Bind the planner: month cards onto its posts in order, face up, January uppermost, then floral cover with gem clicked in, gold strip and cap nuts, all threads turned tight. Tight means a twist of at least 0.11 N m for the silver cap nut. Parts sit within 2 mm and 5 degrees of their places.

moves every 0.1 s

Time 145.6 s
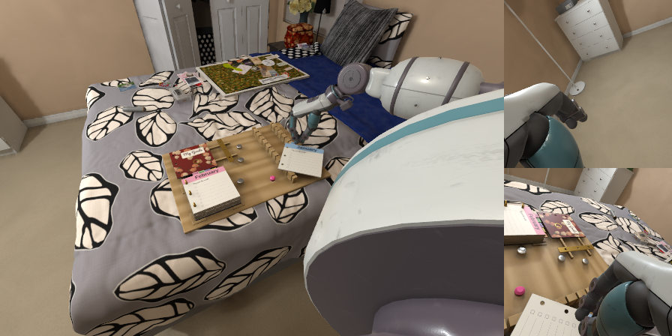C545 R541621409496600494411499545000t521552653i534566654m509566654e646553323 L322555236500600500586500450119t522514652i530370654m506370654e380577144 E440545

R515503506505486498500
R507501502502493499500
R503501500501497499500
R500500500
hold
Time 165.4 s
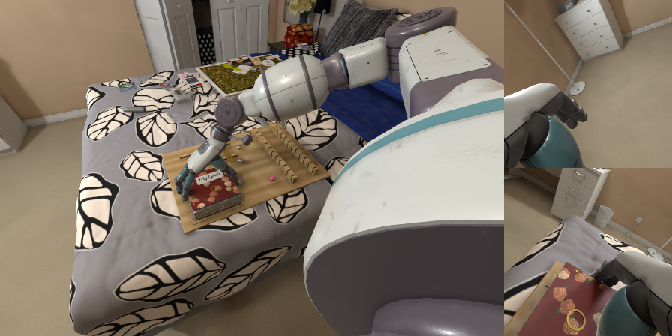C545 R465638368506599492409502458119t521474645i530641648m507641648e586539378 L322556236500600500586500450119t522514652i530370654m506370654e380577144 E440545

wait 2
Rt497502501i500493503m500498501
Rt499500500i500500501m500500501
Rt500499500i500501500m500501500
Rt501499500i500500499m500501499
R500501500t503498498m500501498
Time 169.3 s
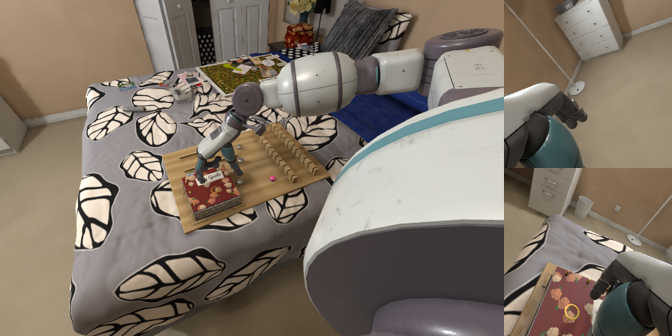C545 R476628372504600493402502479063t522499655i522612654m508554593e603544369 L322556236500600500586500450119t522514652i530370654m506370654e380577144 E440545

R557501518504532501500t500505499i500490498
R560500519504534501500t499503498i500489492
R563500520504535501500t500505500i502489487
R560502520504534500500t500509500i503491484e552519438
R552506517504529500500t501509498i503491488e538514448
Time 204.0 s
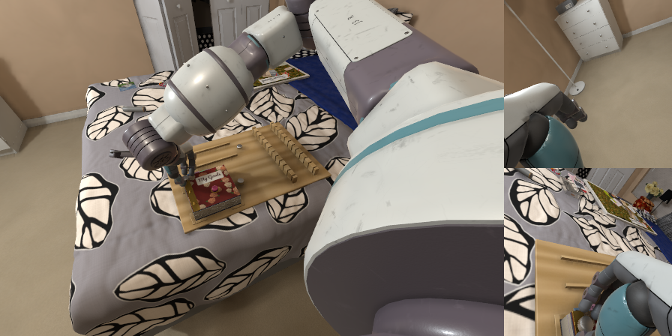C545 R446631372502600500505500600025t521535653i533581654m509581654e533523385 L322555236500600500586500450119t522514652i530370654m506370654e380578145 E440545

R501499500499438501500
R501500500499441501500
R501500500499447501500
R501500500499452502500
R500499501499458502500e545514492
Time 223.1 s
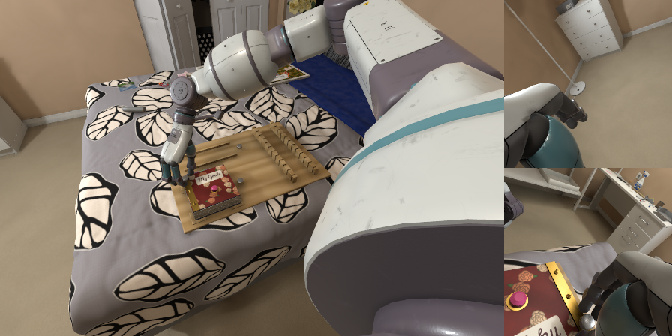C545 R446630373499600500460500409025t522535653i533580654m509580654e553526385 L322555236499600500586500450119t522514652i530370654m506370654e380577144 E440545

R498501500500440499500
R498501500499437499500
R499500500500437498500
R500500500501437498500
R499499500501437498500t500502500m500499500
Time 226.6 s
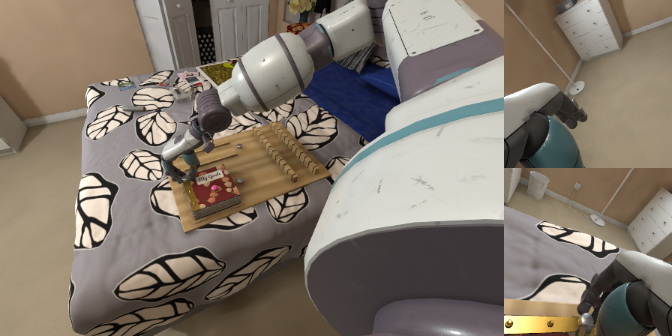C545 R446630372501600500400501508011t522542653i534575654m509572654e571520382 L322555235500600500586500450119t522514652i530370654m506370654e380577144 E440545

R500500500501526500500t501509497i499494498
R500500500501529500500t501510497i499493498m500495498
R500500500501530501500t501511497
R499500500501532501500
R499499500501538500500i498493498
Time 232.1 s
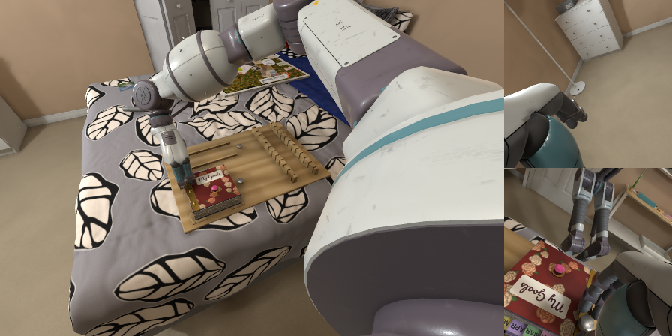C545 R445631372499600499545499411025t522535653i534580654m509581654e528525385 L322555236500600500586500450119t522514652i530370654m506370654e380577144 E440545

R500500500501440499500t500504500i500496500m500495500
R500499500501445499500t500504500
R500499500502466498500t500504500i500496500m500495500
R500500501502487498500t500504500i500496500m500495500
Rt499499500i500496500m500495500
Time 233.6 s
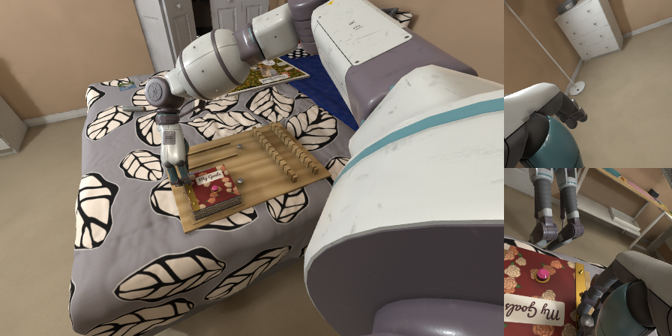C545 R445631373502600501493501400011t520542653i534574655m508572654e535525386 L322555236500600500586500450119t522514652i530370654m506370654e380577144 E440545

R502501501500560502500i499494498
R502500501500555502500
R502500500500549502500
R501501500501544501500
R501500500501537501500
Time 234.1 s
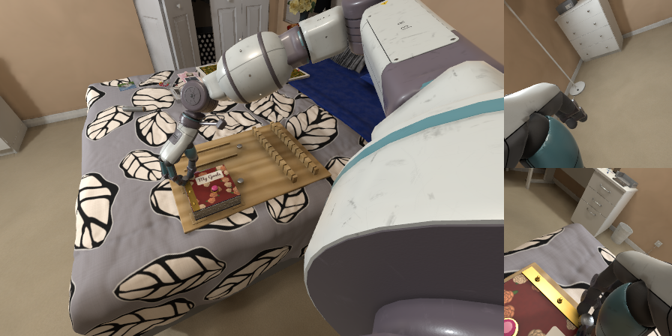C545 R446631373502600501419502442010t521542653i534575655m508572654e561526384 L322555236500600500586500450119t522514652i530370654m506370654e380577144 E440545

R501500500500529502500
R501500500500525502500
R501500500501524501500
R500500500501523500500e498476497
R499500500501521500500i498492497m500496498e487464497
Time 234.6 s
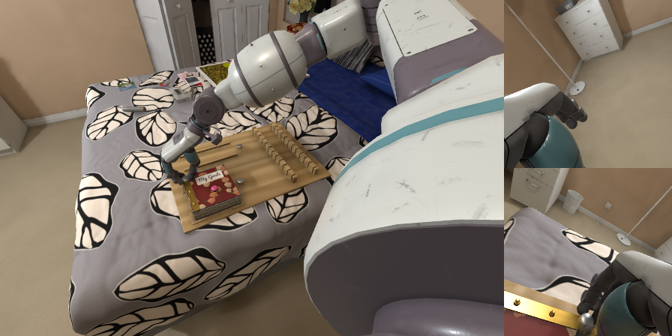C545 R446631373501600500402501482010t521542653i534575655m508571654e568520382 L322555236500600500586500450119t522514652i530370654m506370654e380577144 E440545

R500500500501518500500e484464497
R501500499500516500500e492481498
R501500500500516500500
R500500500500516501500
R500500500501517501500
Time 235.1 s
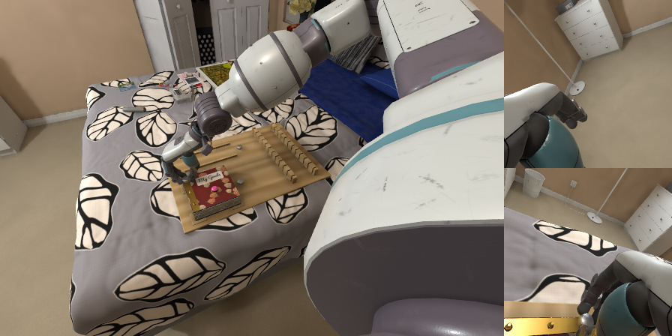C545 R446632372500600500401501510010t521542653i534575654m508571654e567516382 L322556236500600500586500450119t522514652i530370654m506370654e380577144 E440545

R500499500501517500500
R500500500501520500500
R500500500500527500500
R500499500500534501500
R499499500501538501500t501510497m501497499
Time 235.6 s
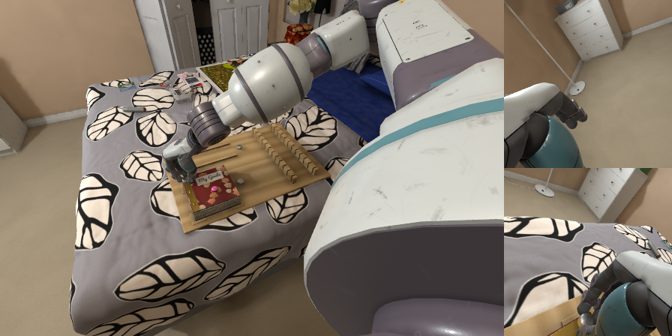C545 R446632372500600499416501554011t521542653i534575654m508571654e569525382 L322556236500600500586500450119t522514652i530370654m506370654e380577144 E440545

R499499500501543500500
R499499500501547500500
R498499500501552500500
R498500500501556499500
R498500500501559499500
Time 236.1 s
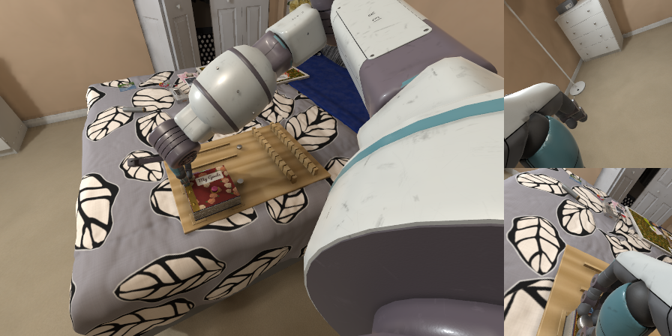C545 R446632372499600499489501599011t520540653i533573654m509571654e545521385 L322556236500600500586500450119t522514652i530370654m506370654e380577144 E440545

R498499500501559498500
R499500500501559498500t503513497i499495499m499499500
R499500500501558498500t504511497i499496499e453508495
R499500500500542498500t503505499i500498499m500499499
R499500500499520498500t501500500i500501500m501499499
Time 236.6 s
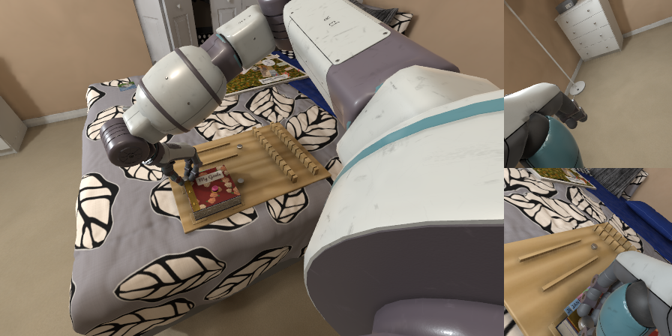C545 R446631372500600500570500572012t518540653i533573653m509573654e520523383 L322556236500600500586500450119t522514652i530370654m506370654e380577144 E440545

R500500500499506499500t501499500m501499499
Rt501499500i500502500m500499499
Rt501499500m500500499
Rt501498500i500503500m500502500
Rt501496500i500505500m500504500
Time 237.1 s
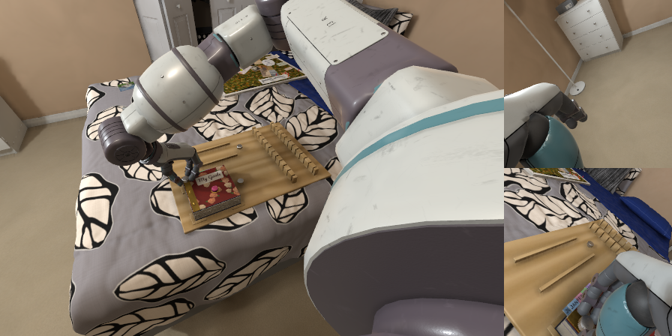C545 R446631372500600500571500570017t518537653i534575654m509574654e518523383 L322555236500600500586500450119t522514652i530370654m506370654e380577144 E440545

Ri500504500m500504500
R500500500500498500500t500498500i500501500
R500500500500480500500t501500500m500504500
R501500501500456500500t502501500i500501501
R502499500499441500500e548493506
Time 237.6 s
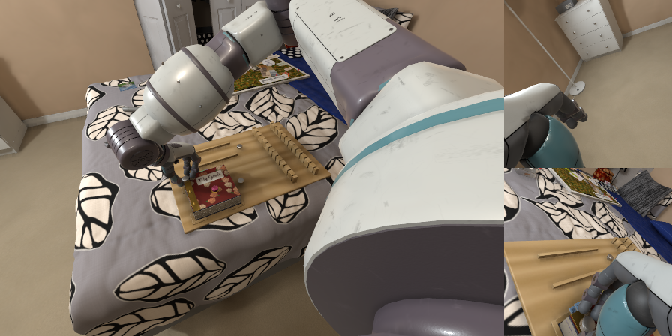C545 R446632372501600500539499592024t520535653i534579654m509580654e523521384 L322556236500600500586500450119t522514652i530370654m506370654e380577144 E440545

R503499500499437500500
R502500500499438501500t501500500i500501500
R502501500499440501500
R501500499500456501500
R501499499500479502500
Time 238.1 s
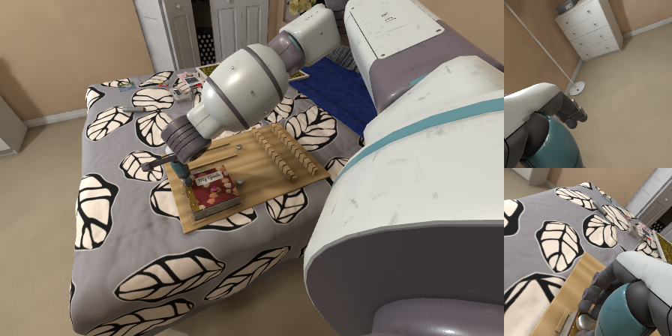C545 R446632372502600501450500586025t521535653i534580654m509581654e552521385 L322556236500600500586500450119t522514652i530370654m506370654e380577144 E440545

hold
hold
hold
hold
hold
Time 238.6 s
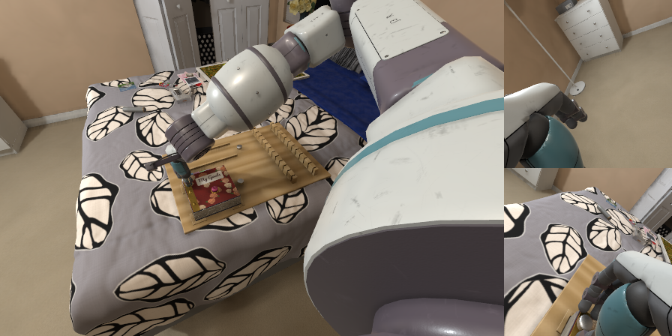C545 R446632372500600500449500586025t521535653i534581654m509581654e555522385 L322556236500600500586500450119t522514652i530370654m506370654e380577144 E440545

R500500499t500501500i500499500m500499500
Rt500505500i500496500m500496500
hold
Rt500504500i500496500m500496500
Rt500504500i500495500m500496500
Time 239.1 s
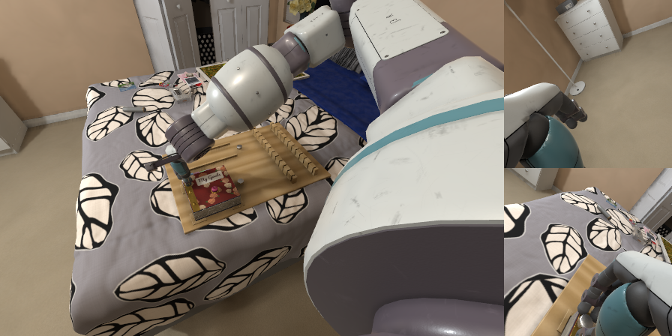C545 R446632372500600500449500586017t521539653i534577654m509577654e555522385 L322556236500600500586500450119t522514652i530370654m506370654e380577144 E440545

Rt500499500m500496500
Ri500501500m500496501
Rt500505499i499498499m499499500
Rt501515496i499494498m499496498
Rt502518495i499491497m499494496
hold
Ri498491497
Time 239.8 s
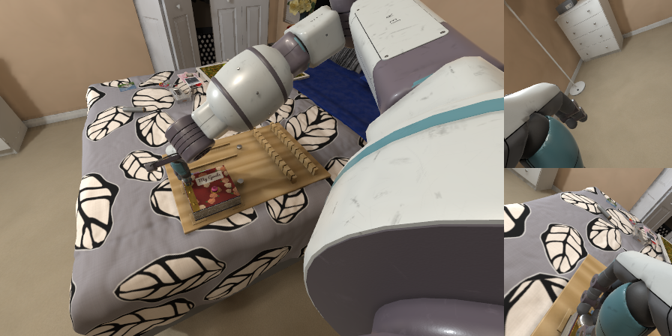C545 R446632372500600500449500586011t521542653i534574654m508572653e555522385 L322556236500600500586500450119t522514652i530370654m506370654e380577144 E440545

R499500500
Rm500496499
hold
R500500500500501500500t502519494i498489497m500495498
R500500500500508500500t502521493i498488496m500493497
R500500500500515500500t502519494i498489497m500494498
R499500500500519500500t501515496i499490497m500496499
R499500500500519499500t502516495m500496498
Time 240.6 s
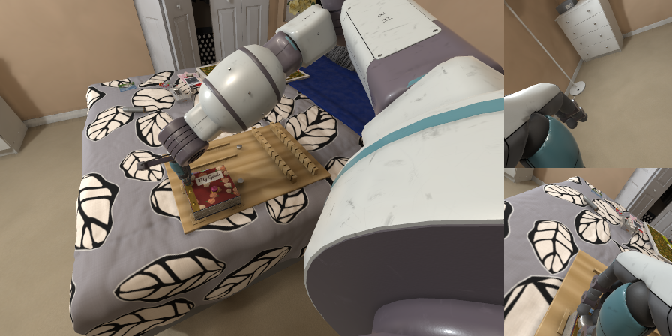C545 R446632372500600500464500593010t519542653i534574655m509572654e549521385 L322556236500600500586500450119t522514652i530370654m506370654e380577144 E440545

R500500500500513499500t504518494i498490496m500494497
Rt506521493i497489496m499492496
Rt507519494i498490497m499492497
Rt507520493i498489496
R500500501500501500500t507521493m500492497
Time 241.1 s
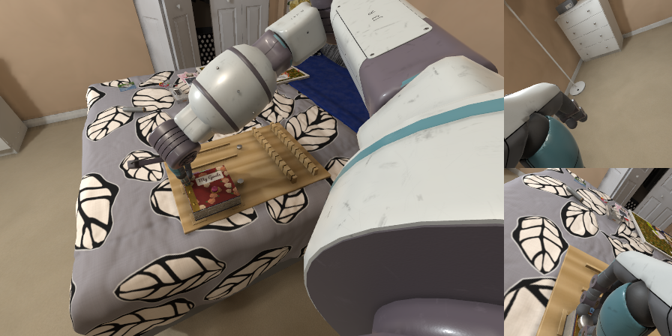C545 R446632372500600500475500597009t518543653i535573655m508572654e544520385 L322556236500600500586500450119t522514652i530370654m506370654e380577144 E440545

R500500501500508500500
R500500501500515500500e484503500
R500500501500512500500
Rt508522493i497489496
hold
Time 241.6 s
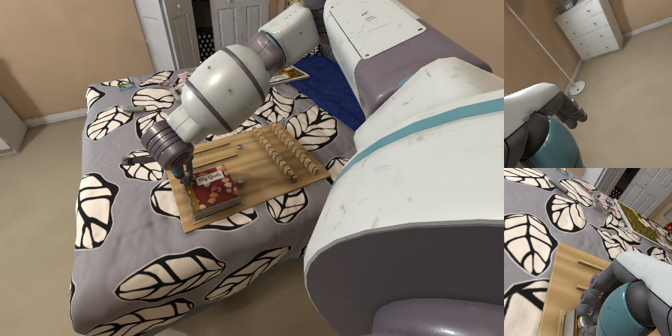C545 R446631372500600500489500599009t518543653i535573654m509572654e541521385 L322556236500600500586500450119t522514652i530370654m506370654e380577144 E440545

hold
R500500501500509499500
R500500501501516499500
R500500501501513500500
R500500501500506500500t510522492i497488496
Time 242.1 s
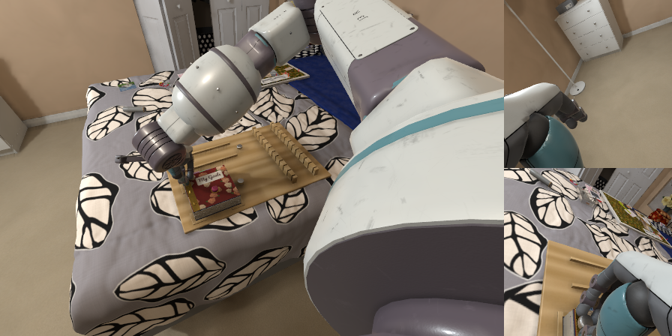C545 R446631372500600500503500600009t518542653i535573654m509572654e536520385 L322556236500600500586500450119t522514652i530370654m506370654e380577144 E440545

hold
hold
R501500501500508500500
R500500501500515500500
R500500501500513500500
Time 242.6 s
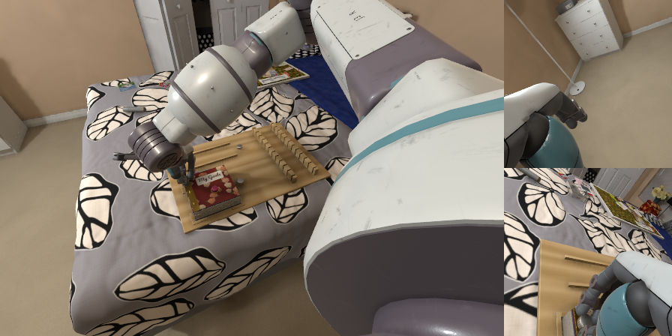C545 R446631372500600500514500599009t518542653i535573655m509571653e533520385 L322555236500600500586500450119t522514652i530370654m506370654e380577144 E440545

Rt511523492m500495497
Ri496486494
hold
R499500501500502499500t511523492m500498499
R499500501500509499500
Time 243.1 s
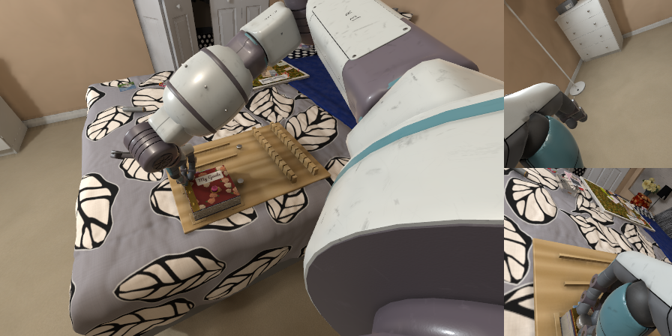C545 R446632372500600500519500598009t519542653i534574654m509569652e531520385 L322555236500600500586500450119t522514652i530370654m506370654e380577144 E440545

R499500501501515500500
R499500501501512500500
hold
hold
R500500502500508500500
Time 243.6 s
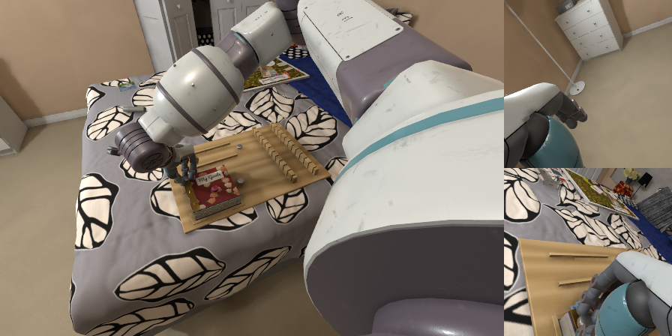C545 R446632372501600500533499594010t522542653i534574654m509571653e527520384 L322556236500600500586500450119t522514652i530370654m506370654e380577144 E440545

R500500502500515500500
R500500501500513500500
hold
hold
hold
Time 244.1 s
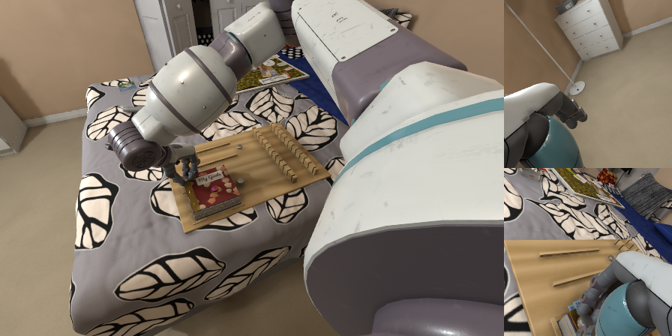C545 R446631372500600500546500589010t521542653i534573654m509572653e524521384 L322556236500600500586500450119t522514652i530370654m506370654e380577144 E440545

R501500502500509500500
R501500502500516500500
R501500501500513500500
hold
hold
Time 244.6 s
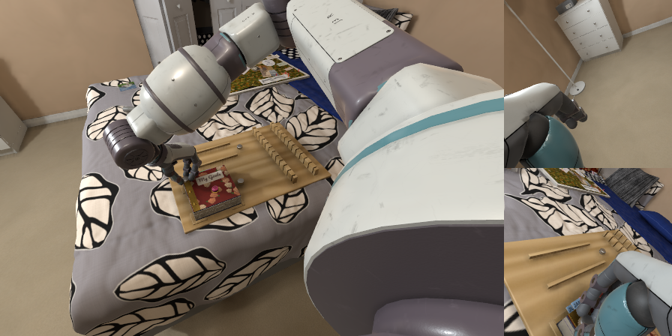C545 R446631372500600500558500581009t526542653i534572654m509572653e521521383 L322556236500600500586500450119t522514652i530370654m506370654e380577144 E440545

R502500501500501499500
Rt501523492
hold
R502500501500502500500
R502500501500508500500
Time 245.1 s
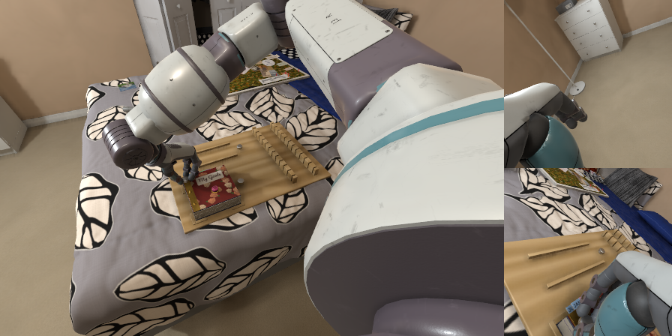C545 R446631372501600500559500581009t526542653i534572654m509572653e521521383 L322556236500600500586500450119t522514652i530370654m506370654e380577144 E440545

R502500500500514500500t500523492i497488496m500495499e495507500
R502500500500512500500
hold
Rt502523492m499493497
hold
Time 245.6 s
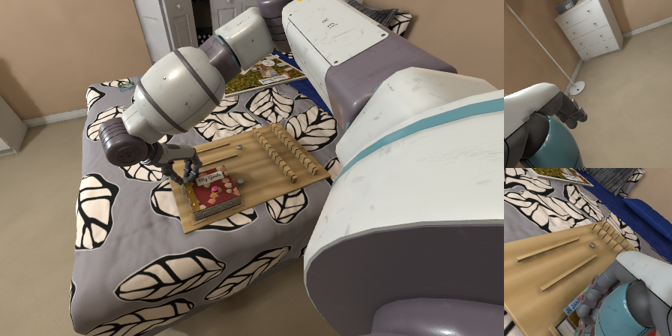C545 R445632372500600500570500572010t524542653i534572654m509574654e519524383 L322556236500600500586500450119t522514652i530370654m506370654e380577144 E440545

Rt501518494i498492497m500494498
Rt501506498i499497499m501498499
Rt500499500i500501500m501500500
Rm500501500
Ri500501500m500502501
Rt500501499m500502500
Rt500499499i500503500m500504500
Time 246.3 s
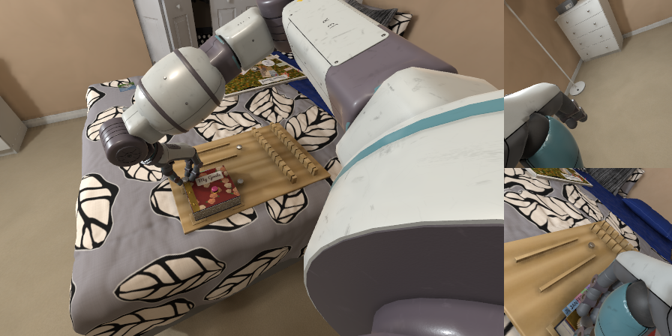C545 R446632372500600500570500572015t524538654i534574654m509575655e519524383 L322556236500600500586500450119t522514652i530370654m506370654e380577144 E440545

Rt499496500i500507500m500506500
Rt498496500i500507500m500505500
Rt498497500
Rt498500500i500501500
R500495500
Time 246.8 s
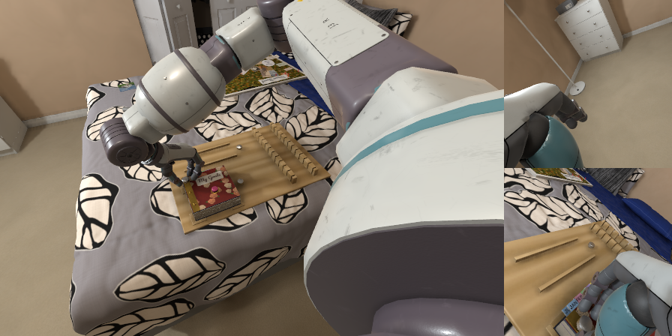C545 R446632372500600500570500572026t522534653i534581654m509581654e519524383 L322556236500600500586500450119t522514652i530370654m506370654e380577144 E440545

R500490500
R500487500
R500489500
R500493500
hold
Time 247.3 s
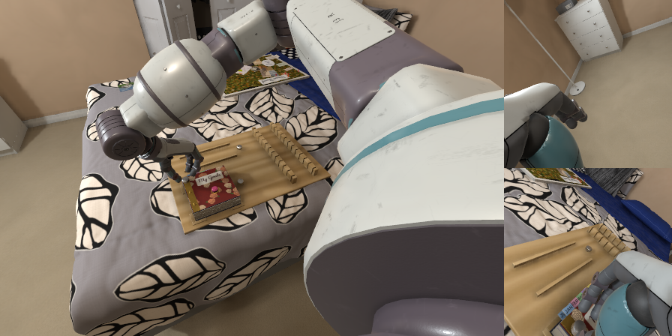C545 R446627372500600500570500572025t521535653i534580654m509581654e521521384 L322556236500600500586500450119t522514652i530370654m506370654e380577144 E440545

hold
hold
R499500500e501507501
Re505516503
Re509522503
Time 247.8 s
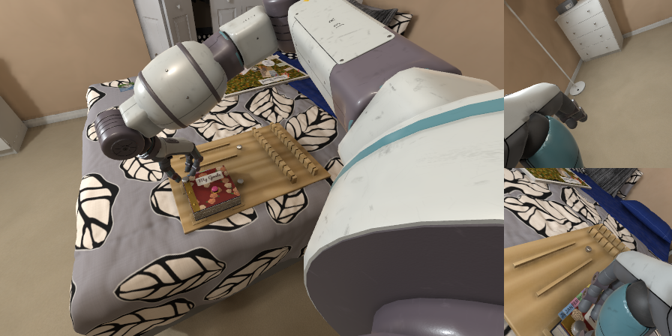C545 R446627372500600500570500572025t521535653i534580654m509581654e522524384 L322556236500600500586500450119t522514652i530370654m506370654e380577144 E440545

Re510523504 Le499500501
Re510523503
Re508524502
Re509523502
Re507524501
